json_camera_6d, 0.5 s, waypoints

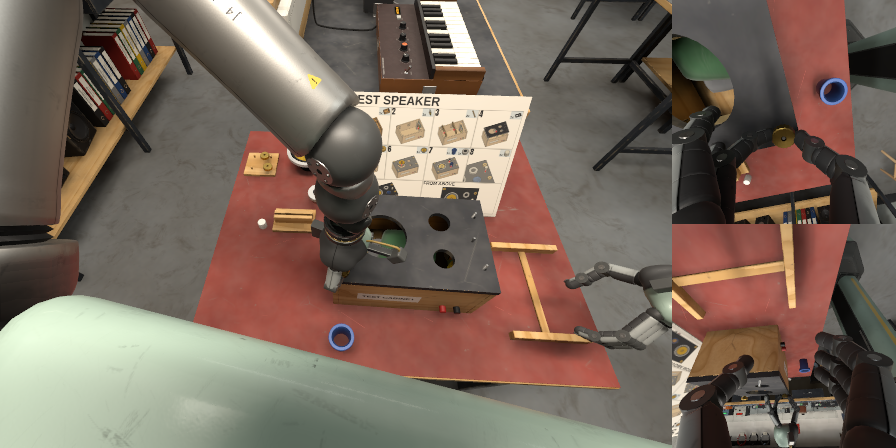R 430 145 508, -57 38 73, -12 84 -52, 70, tips 0 -45 145, 23 44 147, 0 43 147, -23 43 147. L 12 85 549, 0 53 85, -40 78 -49, 20, tips 0 19 144, 23 -78 145, 0 -18 146, -23 -78 145. Base. Camera 1472, 0 -53 -85
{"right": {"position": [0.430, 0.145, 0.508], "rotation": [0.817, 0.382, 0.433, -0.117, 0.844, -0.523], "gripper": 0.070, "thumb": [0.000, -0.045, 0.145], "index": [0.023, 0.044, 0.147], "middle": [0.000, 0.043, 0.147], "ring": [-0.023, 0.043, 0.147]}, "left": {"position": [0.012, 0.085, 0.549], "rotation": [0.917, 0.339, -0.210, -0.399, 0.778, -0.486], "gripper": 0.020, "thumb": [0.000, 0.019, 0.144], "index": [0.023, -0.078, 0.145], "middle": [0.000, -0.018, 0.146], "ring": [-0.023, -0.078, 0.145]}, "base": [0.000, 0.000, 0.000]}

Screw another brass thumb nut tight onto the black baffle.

{"right": {"position": [0.430, 0.145, 0.508], "rotation": [0.817, 0.382, 0.432, -0.117, 0.843, -0.525], "gripper": 0.071, "thumb": [0.000, -0.045, 0.145], "index": [0.023, 0.043, 0.147], "middle": [0.000, 0.043, 0.147], "ring": [-0.023, 0.044, 0.147]}, "left": {"position": [0.012, 0.084, 0.548], "rotation": [0.915, 0.344, -0.212, -0.404, 0.775, -0.486], "gripper": 0.022, "thumb": [0.000, 0.020, 0.144], "index": [0.023, -0.077, 0.145], "middle": [0.000, -0.020, 0.146], "ring": [-0.023, -0.077, 0.145]}, "base": [0.000, 0.000, 0.000]}
